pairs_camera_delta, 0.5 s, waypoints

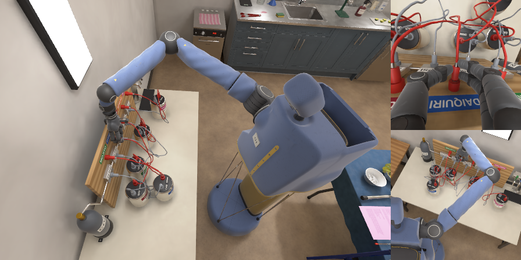R -465 47 1231, -2 68 73, 2 73 -68, 9, tips 0 -17 176, 15 13 177, -15 17 178. Base. Camera 1460, 6 -57 -82

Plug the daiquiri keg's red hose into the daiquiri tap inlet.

position x=-16 y=-1 z=-1 rotation rx=-0.1 ry=-0.2 rz=+0.2 grip=-9 thumb thumb_x=+0 thumb_y=+23 thumb_z=-12 index index_x=+0 index_y=-18 index_z=-9 middle middle_x=+0 middle_y=-20 middle_z=-8 | base forward=+0 left=+0 turn_left=+0.0
